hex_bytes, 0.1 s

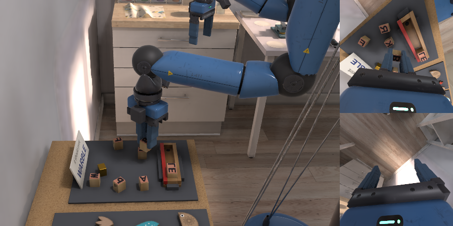R 126 450 1260, 0 100 0, -52 0 -85, 94. L -35 576 803, 0 100 0, 79 0 -61, 23. Base. Camera 651, 2 52 85, 100 -4 0

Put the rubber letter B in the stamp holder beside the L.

80080080080080080000080C8BD8007F67FE5F5FFF800800800
